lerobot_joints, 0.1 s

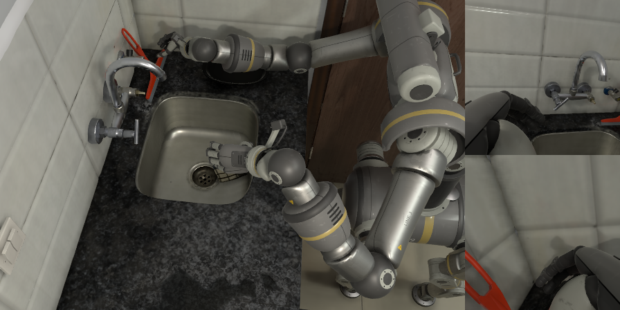R joints 87 7 -25 60 -24 -72 122, 938 -223 926, 82 8 -57, 9 -100 0, 39, tips 13 14 104, 18 65 106, 4 65 106, -11 65 102, -23 67 92. L joints 76 66 -10 116 86 -73 62, 649 261 1111, 14 -71 -69, -98 -17 -3, 70, tips 13 2 105, 18 -80 105, 3 -81 105, -10 -81 102, -23 -81 89. Torso joints 131. Camera 570 877 1978, 7 -56 -82, -99 -12 0
{"right_j1.pos": 87.0, "right_j2.pos": 7.3, "right_j3.pos": -25.3, "right_j4.pos": 60.2, "right_j5.pos": -24.4, "right_j6.pos": -72.1, "right_j7.pos": 122.4, "right_grip.pos": 48, "right_thumb_x.pos": 12.7, "right_thumb_y.pos": 13.9, "right_thumb_z.pos": 104.4, "right_index_x.pos": 17.7, "right_index_y.pos": 64.8, "right_index_z.pos": 105.6, "right_middle_x.pos": 3.9, "right_middle_y.pos": 65.2, "right_middle_z.pos": 105.6, "right_ring_x.pos": -10.7, "right_ring_y.pos": 64.8, "right_ring_z.pos": 102.0, "right_little_x.pos": -22.9, "right_little_y.pos": 67.1, "right_little_z.pos": 91.5, "left_j1.pos": 76.1, "left_j2.pos": 65.9, "left_j3.pos": -10.2, "left_j4.pos": 116.0, "left_j5.pos": 85.7, "left_j6.pos": -72.8, "left_j7.pos": 62.5, "left_grip.pos": 87, "left_thumb_x.pos": 12.6, "left_thumb_y.pos": 2.3, "left_thumb_z.pos": 104.8, "left_index_x.pos": 17.6, "left_index_y.pos": -80.4, "left_index_z.pos": 105.0, "left_middle_x.pos": 3.4, "left_middle_y.pos": -80.8, "left_middle_z.pos": 105.3, "left_ring_x.pos": -10.5, "left_ring_y.pos": -81.3, "left_ring_z.pos": 102.1, "left_little_x.pos": -23.4, "left_little_y.pos": -81.2, "left_little_z.pos": 89.3, "t1.pos": 131.3}

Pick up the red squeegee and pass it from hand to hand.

{"right_j1.pos": 90.3, "right_j2.pos": 5.1, "right_j3.pos": -27.4, "right_j4.pos": 46.0, "right_j5.pos": -29.4, "right_j6.pos": -60.8, "right_j7.pos": 132.9, "right_grip.pos": 48, "right_thumb_x.pos": 12.7, "right_thumb_y.pos": 13.3, "right_thumb_z.pos": 104.5, "right_index_x.pos": 17.8, "right_index_y.pos": 64.8, "right_index_z.pos": 105.6, "right_middle_x.pos": 3.9, "right_middle_y.pos": 65.3, "right_middle_z.pos": 105.5, "right_ring_x.pos": -10.9, "right_ring_y.pos": 64.4, "right_ring_z.pos": 102.0, "right_little_x.pos": -22.8, "right_little_y.pos": 67.3, "right_little_z.pos": 92.1, "left_j1.pos": 76.3, "left_j2.pos": 66.0, "left_j3.pos": -10.1, "left_j4.pos": 116.0, "left_j5.pos": 85.8, "left_j6.pos": -72.9, "left_j7.pos": 62.5, "left_grip.pos": 87, "left_thumb_x.pos": 12.8, "left_thumb_y.pos": 1.5, "left_thumb_z.pos": 104.6, "left_index_x.pos": 17.6, "left_index_y.pos": -80.5, "left_index_z.pos": 105.0, "left_middle_x.pos": 3.4, "left_middle_y.pos": -81.5, "left_middle_z.pos": 105.2, "left_ring_x.pos": -10.5, "left_ring_y.pos": -81.5, "left_ring_z.pos": 102.2, "left_little_x.pos": -23.5, "left_little_y.pos": -81.2, "left_little_z.pos": 89.3, "t1.pos": 130.3}
